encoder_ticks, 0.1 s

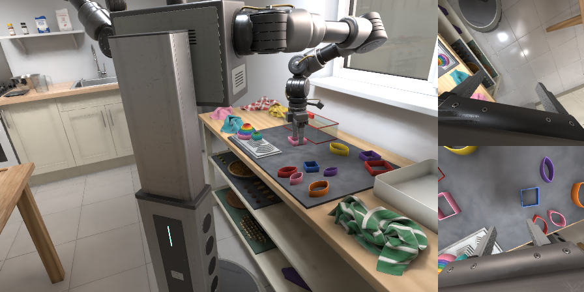R joints 86 46 -121 129 -65 -25 52, 357 -310 133, 3 -3 -100, -89 -45 -1, 63. L joints -7 132 10 112 -72 38 125, 380 507 499, 0 0 -100, 0 100 0, 110. Torso joints 850. Base. Camera -730 -452 589, 83 38 -40, 39 -92 -8
3026,2573,667,3513,1309,1765,2636,63,1967,3546,2165,3324,1226,2481,3469,110,850,0,0,2048

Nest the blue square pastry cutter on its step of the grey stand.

2976,2677,658,3496,1364,1739,2536,63,1966,3546,2165,3323,1226,2480,3468,110,850,0,0,2048
